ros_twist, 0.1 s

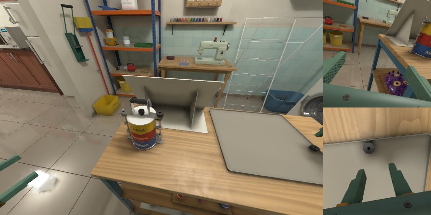R 638 -507 93, 0 0 -100, -96 -28 0, 42. L 221 502 76, 99 -15 -7, -15 -99 -2, 110. Base. Head 18 38. Camera 211 25 446, 75 24 -62, 30 -95 0

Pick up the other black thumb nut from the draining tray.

right_twist: {linear: {x: -0.078, y: -0.081, z: 0.002}, angular: {x: 0.01, y: -0.01, z: -0.10}}
right_gripper: {position: 0.042}
left_twist: {linear: {x: 0.000, y: 0.000, z: 0.000}, angular: {x: 0.00, y: 0.00, z: 0.00}}
left_gripper: {position: 0.110}
cmd_vel: {linear: {x: 0.025, y: 0.015}, angular: {z: 0.08}}
head: {pan: 0.00, tilt: 0.00}
